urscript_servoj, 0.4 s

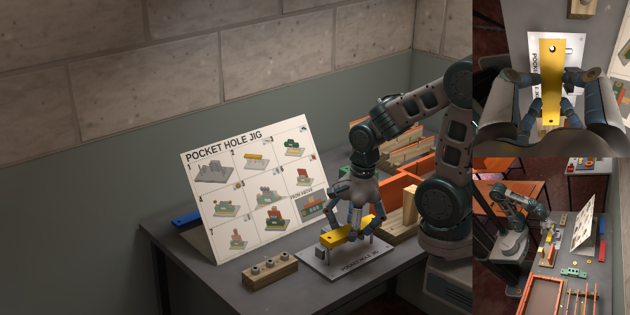R joints -62 59 -12 148 -2 39 56, 368 171 93, 10 3 -99, 63 -78 4, 54, tips 0 -36 156, 39 0 157, 0 37 157, -37 0 157. Torso joints 577. Base. Camera -401 1237 926, 67 -60 -44, -68 -73 -4
servoj([-1.0882, 1.0259, -0.2151, 2.5800, -0.0349, 0.6757, 0.9762])
rq_move(169)
set_thumb([0.000, -0.036, 0.156])
set_index([0.039, 0.000, 0.157])
set_middle([0.000, 0.037, 0.157])
set_ring([-0.037, 0.000, 0.157])
set_torso([0.577])
set_base([0.000, 0.000, 0.0000])

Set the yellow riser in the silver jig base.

servoj([-1.1467, 1.0849, -0.1253, 2.5533, -0.0163, 0.6254, 0.9605])
rq_move(193)
set_thumb([0.000, -0.023, 0.153])
set_index([0.021, -0.003, 0.150])
set_middle([-0.001, 0.019, 0.151])
set_ring([-0.019, -0.003, 0.151])
set_base([0.000, 0.000, -0.0001])
